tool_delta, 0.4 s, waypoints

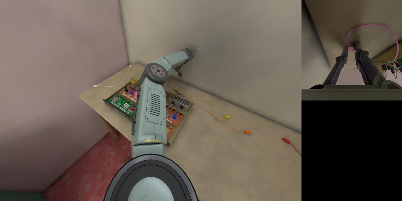R 90 519 699, -51 83 23, -41 0 -91, 20. Base. Camera 548, 0 75 67, 100 0 0

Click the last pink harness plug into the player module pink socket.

R503496500497499497480 B500500500
